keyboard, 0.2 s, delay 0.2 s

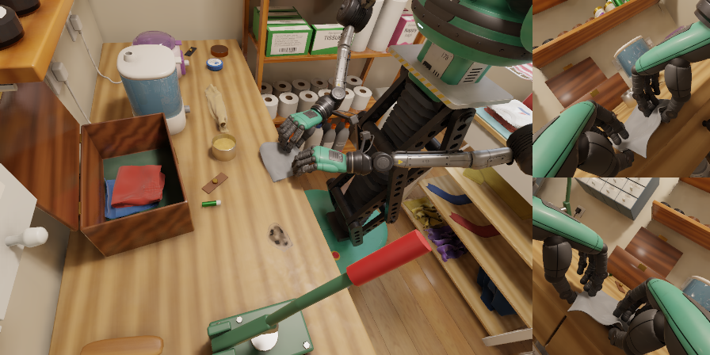R 135 590 598, -41 82 -41, -65 -58 -49, 16, tips 15 31 125, 21 60 126, 4 62 126, -13 62 122, -28 65 109. L 160 592 524, -56 82 13, 82 57 -8, 16, tips 15 -31 125, 21 -63 126, 4 -62 125, -13 -62 122, -28 -62 109. Base. Camera 614, 7 78 63, 100 -10 0

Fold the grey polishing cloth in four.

R> x16 thumb 0 3 0 index 0 -4 0 middle 0 -3 0 ring 0 -3 0 little 0 -3 0 L> x16 thumb 0 -3 0 index 0 3 0 middle 0 3 0 ring 0 3 0 little 1 3 0
